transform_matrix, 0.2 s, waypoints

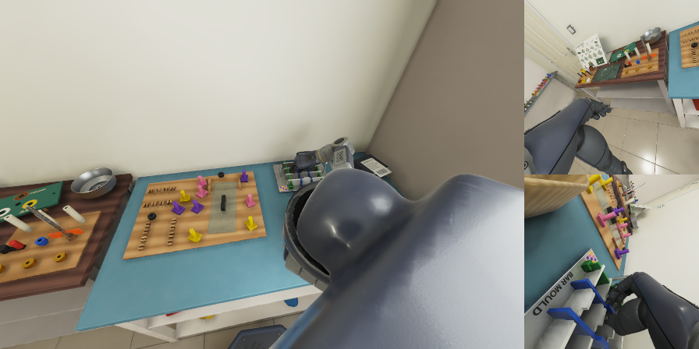R 358 -694 49, 42 -27 -87, 67 73 10, 4, tips 15 36 124, 24 55 125, 6 55 126, -10 43 55, -22 42 51. L 354 394 344, 0 0 -100, -100 0 0, 96, tips 15 12 123, 21 -106 124, 4 -106 125, -13 -107 122, -28 -104 102. Base. Head -52 44. Camera 82 -65 663, 44 -57 -70, -79 -62 0
right matrix: -0.610 0.672 0.420 0.358 0.626 0.733 -0.266 -0.694 -0.487 0.100 -0.868 0.049; gripper: 0.004; thumb: 0.015 0.036 0.124; index: 0.024 0.055 0.125; middle: 0.006 0.055 0.126; ring: -0.010 0.043 0.055; little: -0.022 0.042 0.051
left matrix: -0.001 -1.000 -0.002 0.354 -1.000 0.001 0.000 0.394 0.000 0.002 -1.000 0.344; gripper: 0.096; thumb: 0.015 0.012 0.123; index: 0.021 -0.106 0.124; middle: 0.004 -0.106 0.125; ring: -0.013 -0.107 0.122; little: -0.028 -0.104 0.102
base: 0.000 0.000 0.000
head: -0.906 0.769

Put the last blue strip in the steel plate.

right matrix: -0.610 0.673 0.419 0.358 0.626 0.733 -0.265 -0.694 -0.485 0.100 -0.869 0.049; gripper: 0.010; thumb: 0.015 0.034 0.124; index: 0.024 0.059 0.125; middle: 0.006 0.058 0.126; ring: -0.010 0.043 0.056; little: -0.021 0.041 0.051
left matrix: -0.001 -1.000 -0.001 0.354 -1.000 0.001 -0.001 0.393 0.001 0.001 -1.000 0.344
